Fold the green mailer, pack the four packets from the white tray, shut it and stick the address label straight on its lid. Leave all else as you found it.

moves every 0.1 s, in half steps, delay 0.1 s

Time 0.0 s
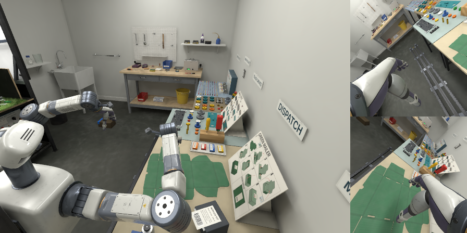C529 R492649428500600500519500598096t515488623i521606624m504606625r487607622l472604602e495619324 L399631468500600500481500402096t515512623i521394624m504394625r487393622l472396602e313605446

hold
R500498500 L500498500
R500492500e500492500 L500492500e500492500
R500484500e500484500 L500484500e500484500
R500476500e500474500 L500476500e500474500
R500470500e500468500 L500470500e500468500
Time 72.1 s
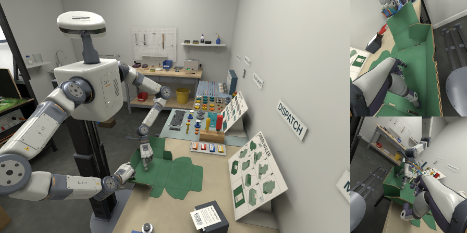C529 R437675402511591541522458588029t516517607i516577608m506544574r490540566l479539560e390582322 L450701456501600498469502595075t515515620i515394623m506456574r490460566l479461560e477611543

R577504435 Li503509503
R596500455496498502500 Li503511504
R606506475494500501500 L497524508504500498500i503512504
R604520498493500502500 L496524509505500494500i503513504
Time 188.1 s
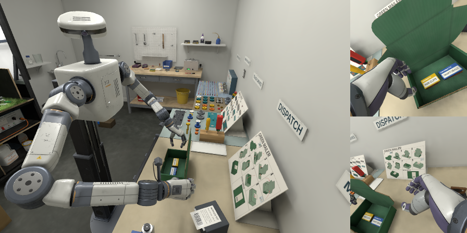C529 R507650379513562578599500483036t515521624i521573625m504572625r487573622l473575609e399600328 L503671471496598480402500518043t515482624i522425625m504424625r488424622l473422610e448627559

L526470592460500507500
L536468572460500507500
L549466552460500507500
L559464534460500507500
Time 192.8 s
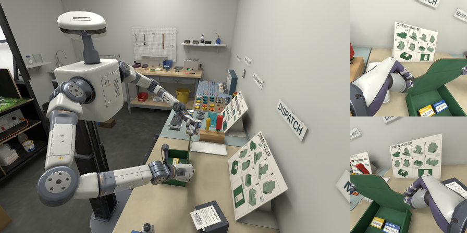C529 R512656405514562578599500483000t515539625i521552626m504553624r487551622l473549610e412605333 L525655478487562423401500516000t515462624i521448626m504448625r487449621l472450609e452606577

R481502508503516500500 L481502498497484500500i499507497
R476502512504526498500e437564530 L471502498497476500500
R469502514504532498500e420584550 L467502498494468501500
R466504515504538498500e411594571 L464504498494462501500
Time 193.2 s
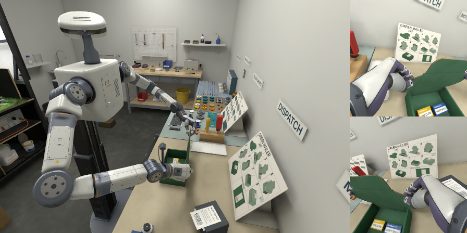C529 R510656406522561577596500473000t515539625i521552626m504553624r487551623l473549610e405611336 L523655478495561421400501507000t515461625i521448626m504448625r487449621l473451609e446610578

R465504516504540498500r501496498e409600591 L462504497494460501500
R468506519507542498500e413596609 L462506494496458499500
R469508522507542498500e417588623 L463506492494458498500
R470508523508542496500 L464508491491458498500
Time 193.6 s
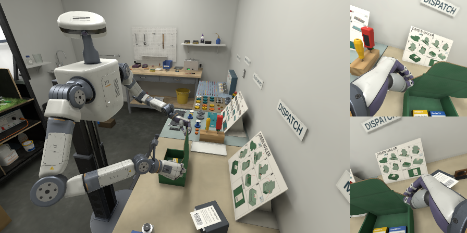C529 R504656407542558570586499449000t515539625i521552626m504553624r487551623l473549610e388629351 L517656479515559421402501482000t515461625i521447625m504448626r487448622l473451609e424628569

R471510526506542495500 L466510489491458498500e384564388
R471512528506540495500 L464512485491458498500
R470514533506540495500e437536670 L462514481492458497500
R471518538506540495500e444518671 L460518477492460497500e388520356
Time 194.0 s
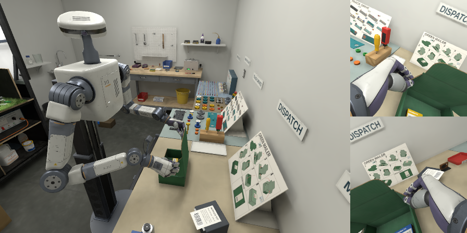C529 R499657411561554557569499427000t515539625i521552626m504553624r487551622l473549610e373642378 L511657477538555425411501455000t515461625i521447626m504448626r487449621l473451609e402641548

R473520540508540493500e453502665 L459520474492462497500e401502363
R475522544505536494500e462488654 L462522471494464495500e411486365
R476526545505530494500e470480633 L463526470494468495500e421478375
R477532538502520497500e476480585 L465532476495478496500e441476418
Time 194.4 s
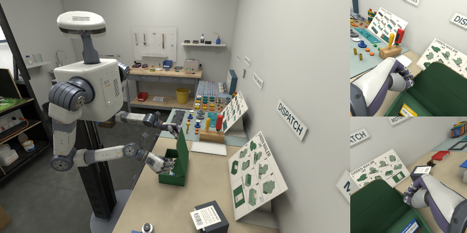C529 R493660417579548538544499410000t516539625i521554626m504553624r487549621l473549610e361642415 L503660474560549437428501431000t516462625i521446626m504447626r487450621l473451609e378641515

R477538530503510500500t501513495m500500501e478484539 L466538485497488500500e459480462
R478542523m500499500e482492501 L470544490e475486496
R480546517502500501500e484496481 L475546494e482492514
R482546514e488500469 L478548496e489496522
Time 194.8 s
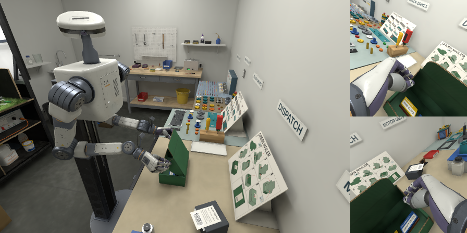C529 R488665420582547532537500407001t516538625i521556627m504553625r487547621l473549610e358639420 L497665473567547442434501425001t516462625i521445626m504448626r487450621l473451609e372638510

R485544514e492502467 L481544496e493498522
R489534512e497504470 L484536495e498500519
R493524510e498504476 L489526494e501502516
R498514509 Le502502511
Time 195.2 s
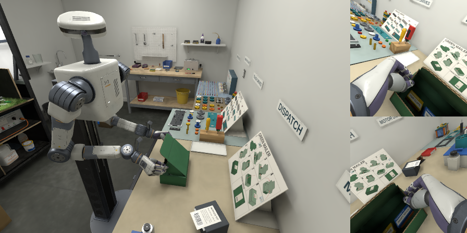C529 R484673421583546532536500407001t516538625i521556627m504552624r487547621l473549610e355639415 L493672473566547442434501425001t516462625i521444626m504448626r487450621l473451609e370637513

hold
L499504494
hold
Rt501511496
Rt500505499i500495499
Rt500499500i500501500m500501500e506504482 Lt499486495i500510497m500504498
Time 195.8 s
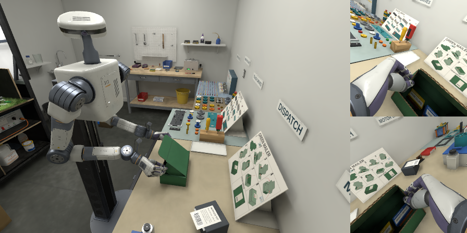C529 R483674421583546532536500407001t516538625i521556627m504552624r487547621l473549610e355639413 L493674473566547442434501425001t516462625i521444626m504448626r487450621l473451609e370637514

Rt500498500i500502500m500503500r500503500l500503500
Rt500496499i499504499m500505500r500505500l499505500
Rt499488499i500514499m500513501r499518501l499518501
Rt499476499i500526495m500523501r499529501l500527500
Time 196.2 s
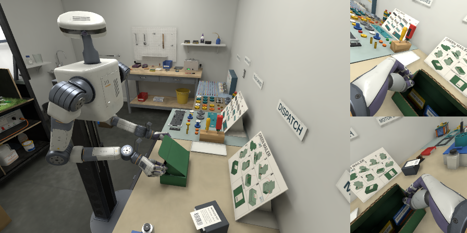C529 R483674421582547532536500407007t516535625i521559628m504555624r488550621l473551610e356640411 L493674473566547442434501425001t516462625i522444627m504448626r487450621l473451609e370637514

R502500504500498500500t499473500i499531494m500528501r500532501l500532500
Ri499529493m500521500r501522500l500520499
Rt500491500i500509500r501512499l501510499
Ri501497503l501505499
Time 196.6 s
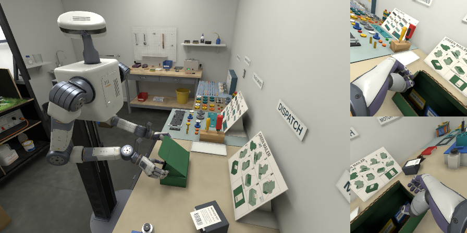C529 R484674422582547533537500407063t515509624i520591622m504583626r487583622l472585610e356640411 L493674472566547442434500425001t516463625i522445626m504449625r487450621l473451609e370637514

Ri501492504
hold
Ri500497501e502502491
Re503504482
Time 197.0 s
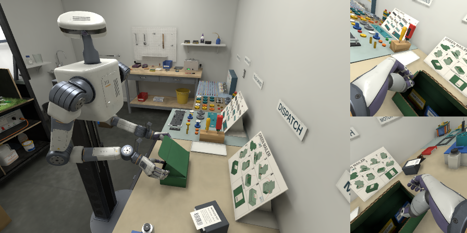C529 R484674422582547533537500407067t515506624i521588625m504587625r488588621l473589609e356640411 L493674472566547442434500425001t516463625i522445626m504449625r487450621l473451609e370637514

Re504504478
R498498499e504502475
R486490495e494498465
R473484490e483492450
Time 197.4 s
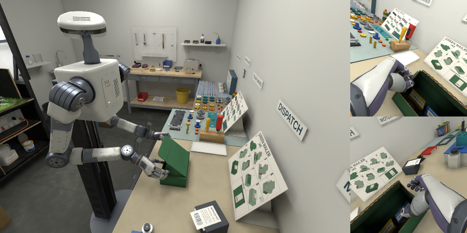C529 R483674422582547533537500407066t515506624i521587625m504587625r488588621l473588609e356640405 L493674472566547442433500425001t516463625i522445626m504449625r487450621l473451609e370637514

R464478478499496502500e474486441
R468472469496492505500e475482436
R484466458494484511500
R503464452491476516500
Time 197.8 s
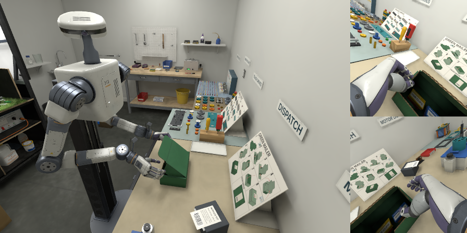C529 R478670418581548535540500408066t515506624i521587625m504587625r488588621l473588609e353638396 L493674472566547442433500425001t515463625i522446626m504449625r487450621l473451609e370638514

R517464448488470519500
R522464447487468520500
R524464455486468522500
R524464471486468522500
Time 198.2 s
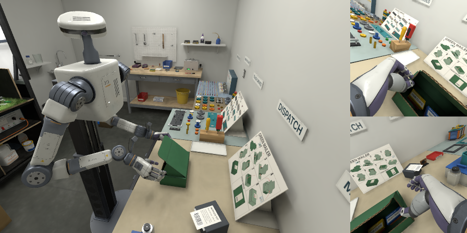C529 R480662407565562545558499419066t515506624i521587625m504587625r488588621l473588609e362632365 L493674472566547442433500425001t516463625i522446626m504449625r487450621l473451609e370637514

R527464490485470524500
R531466508484472525500e598474426
R533466520482472524500e603482450
R533468522482472524500e602488467
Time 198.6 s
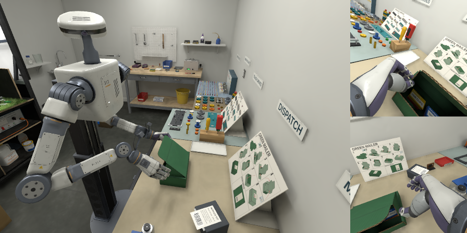C529 R484656406544576549573501432066t515506624i521587625m504587625r488588621l473588609e380627350 L493674472566547442433500425001t516463625i522446626m504449625r487450621l473451609e370637514

R531468526480472523500e600494483
R530468530482472521500
R526472542478472519500
R522478554475474514500
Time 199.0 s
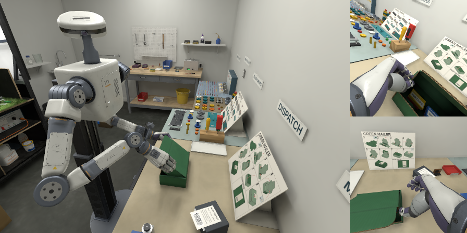C529 R489651411525586545583504445066t515506624i521587625m504587625r488588621l473588609e395626348 L493674472566547442433500425001t516463625i522446626m504449625r487450621l473451609e370637514

R517484563471474508500
R517486570470474507500
R516488575471474506500
R515492579469476504500e591506561
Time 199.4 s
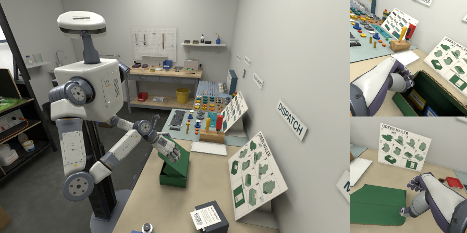C529 R492647422512594531592502460066t515506624i521587625m504587625r488588621l473588609e413629355 L493674472566547442433500425001t516463625i522446626m504449625r487450621l473451609e370637514

R516498585468478499500e587504568
R519502592469480494500e579504577
R517508593470484493500e567504583
R514510591473486492500e559500582
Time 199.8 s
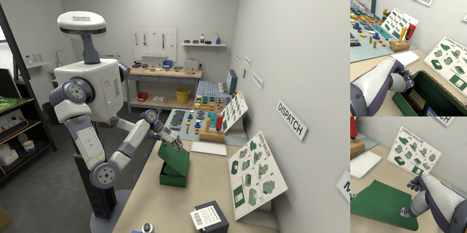C529 R495647438508599512597495475066t515506624i521587625m504587625r488588621l473588609e430630369 L493674472566547442433500425001t516463625i522446626m504449625r487450621l473451609e370638514

R508510576482490494500e549494562
R504512558490494497500e535492544
R499510534
R497510518
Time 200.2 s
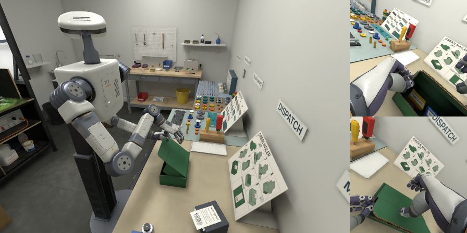C529 R497649453512599498598488483066t515506624i521587625m504587625r488588621l473588609e440629382 L493674472566547441433500425001t516463625i522446626m504449625r487450621l473451609e370637514

R495506506
hold
hold
hold
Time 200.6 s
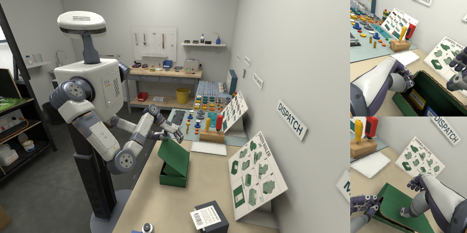C529 R496650455512599498598488483066t515506624i521587625m504587625r488588621l473588609e441630384 L493674472566547441433500425001t515463625i522446626m504449625r487450621l473451609e370637514

Lt499490497i499506498m500502499
Lt500498500i500501500m500501500e505504514
Lt500502500i500498500m500498500r500498500l500498500
Lt500503500i500496500m500496500r500496500l500496500
Lt499506499i500491500m500491500r500491500l500492500
Lt499517499i500479500m500483500r500483500l500478500
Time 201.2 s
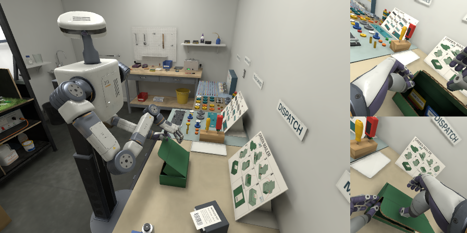C529 R496650455512599498598488483066t515506624i521587625m504587625r488588621l473588609e440630384 L493674472566548441433500426005t516465626i522443626m503447625r487448621l473449609e371638516

Lt500526499i499478499m500472500r500473501l500475501
Lt500533499i499469498m500469500r500468501l500464497
Li499476499m501477501r500476501l499476498
Lm501483499r500482499l501484497
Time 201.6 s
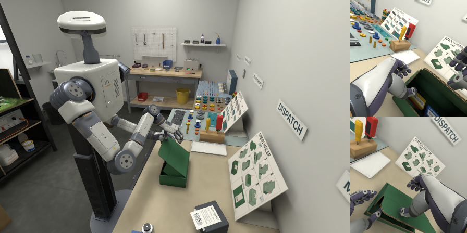C529 R496650455512599498598488483065t515507624i521587625m504587625r488588621l473588609e441630384 L493674472565548441433500426067t515496625i521412626m503415626r487415622l472414609e371638516

Li500495500m500491500
Ll500496498
Lr500498500e504502508
Le508502516
